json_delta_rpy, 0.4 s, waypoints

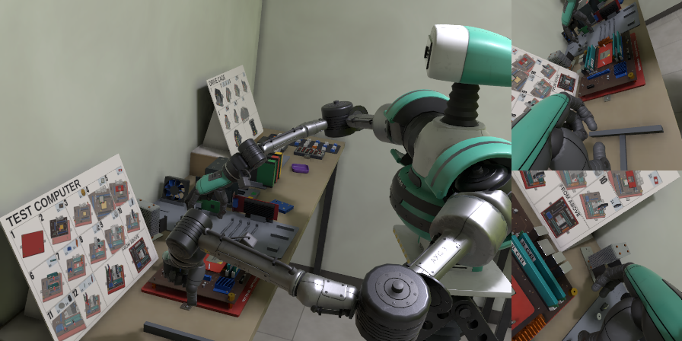R 544 -259 930, 3 -21 -98, 100 7 1, 57, tips 15 11 124, 24 84 126, 6 82 125, -10 40 66, -22 39 60. L 526 194 967, 0 0 -100, -18 98 0, 8, tips 18 -30 107, 18 -64 108, 7 -44 74, -10 -41 66, -22 -39 60. Base. Camera 434 1057 1565, -1 -94 -35, -99 -3 10

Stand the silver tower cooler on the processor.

{"right": {"position": {"x": 74.0, "y": -20.6, "z": 29.5}, "rotation": {"roll": -3.4, "pitch": -0.8, "yaw": 25.1}, "grip": 0.44, "thumb": {"thumb_x": 0.0, "thumb_y": 7.1, "thumb_z": -0.5}, "index": {"index_x": -0.4, "index_y": -5.1, "index_z": -0.1}, "middle": {"middle_x": 0.0, "middle_y": -5.1, "middle_z": -0.5}, "ring": {"ring_x": 0.0, "ring_y": 0.0, "ring_z": 0.2}, "little": {"little_x": 0.6, "little_y": 0.0, "little_z": -1.0}}, "left": {"position": {"x": 0.1, "y": 0.0, "z": -0.5}, "grip": 0.08, "thumb": {"thumb_x": 0.7, "thumb_y": 0.1, "thumb_z": -0.6}, "index": {"index_x": 0.0, "index_y": 0.2, "index_z": -0.1}, "middle": {"middle_x": 0.0, "middle_y": -0.2, "middle_z": 0.1}, "little": {"little_x": 0.3, "little_y": -0.7, "little_z": -0.4}}}
